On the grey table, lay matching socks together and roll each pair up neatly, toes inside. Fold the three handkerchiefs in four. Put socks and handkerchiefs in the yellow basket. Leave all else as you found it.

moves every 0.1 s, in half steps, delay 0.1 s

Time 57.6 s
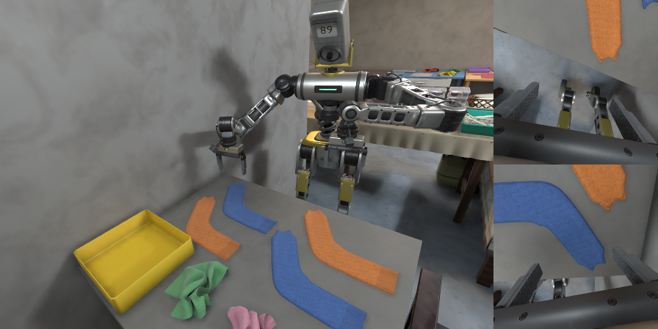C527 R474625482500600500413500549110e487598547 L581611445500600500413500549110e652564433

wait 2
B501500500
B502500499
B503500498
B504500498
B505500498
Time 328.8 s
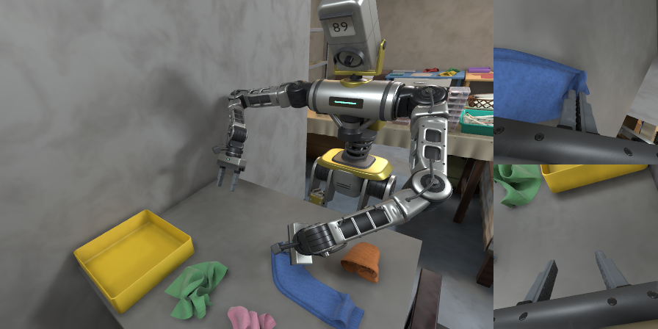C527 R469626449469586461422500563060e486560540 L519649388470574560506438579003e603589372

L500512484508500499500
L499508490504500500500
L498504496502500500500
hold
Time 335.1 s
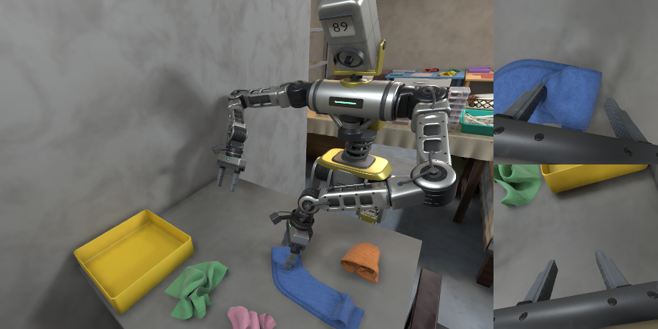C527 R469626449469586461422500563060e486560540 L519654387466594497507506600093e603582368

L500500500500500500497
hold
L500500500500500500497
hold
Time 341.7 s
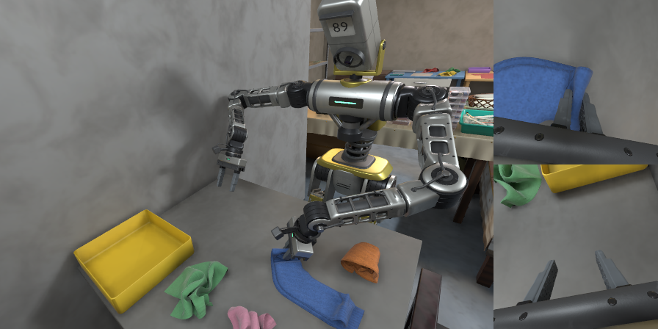C527 R469626449469586461422500563060e486560540 L518649383466589530503469595012e607583367

L499498488528494499500
L499498488528492499500
L499500486530492501500
L500502484528492503500
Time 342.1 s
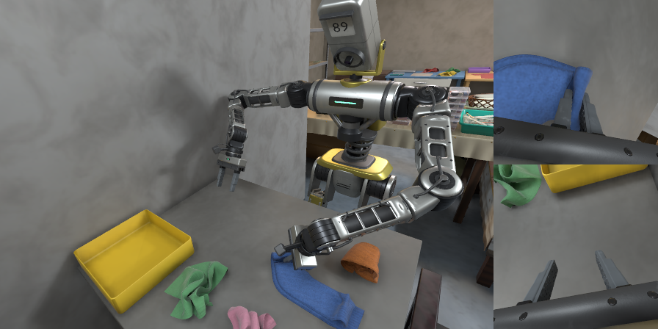C527 R469626449469586461422500563060e486560540 L518649381465581547498450586012e606586369

L500506484528492501500
L499506486526492501500
L499506490520494500500
L501506492512496501500
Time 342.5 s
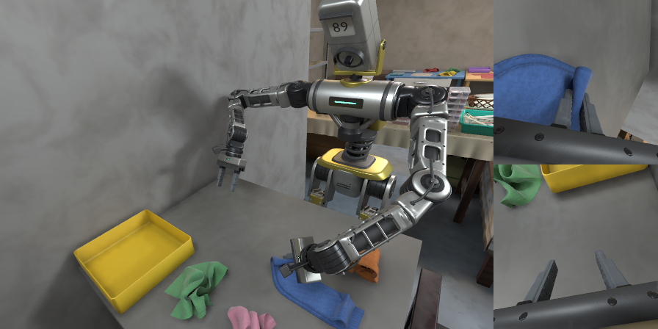C527 R469626449469586461422500563060e486560540 L518650377461570560494433574012e603589372

hold
hold
hold
hold
hold
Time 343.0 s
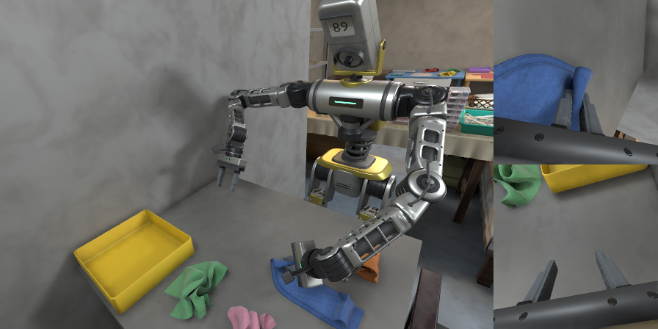C527 R469626449469586461422500563060e486560540 L518650377460568562494431572012e601590374

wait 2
L500498500
L500494500
L500494500
L500494500
hold
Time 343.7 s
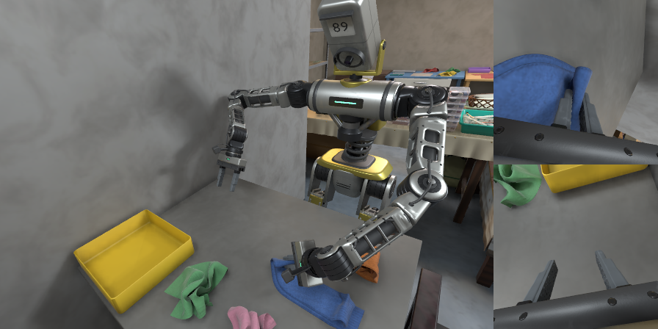C527 R469626449469586461422500563060e486560540 L518649377460568562494431572012e602589373

hold
hold
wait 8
L501500494498498500530
L501500488494498497500
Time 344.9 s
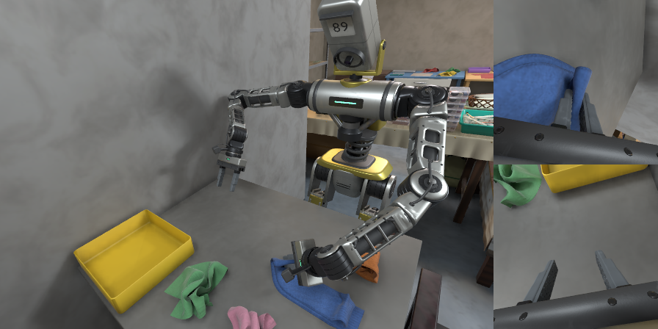C527 R469626449469586461422500563060e486560540 L518649377460568561494431572012e602589373

L503498474486500497500
L503496466478500498500e510478481
L503492472472500497500
L502488482470500497500
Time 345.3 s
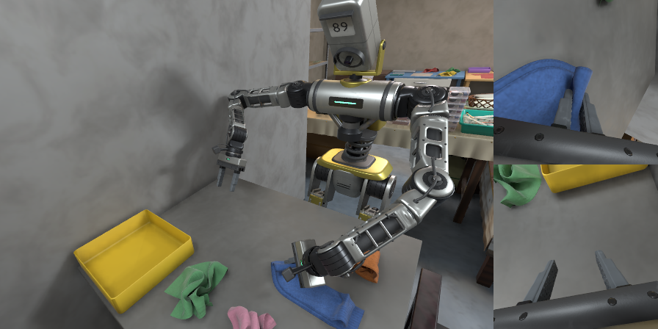C527 R469626449469587461422500563060e486560540 L519649371461576552492440580013e603587371

L501480490468500497500
L501474494468500497500
L500472498470500499500
L500476500470500499500
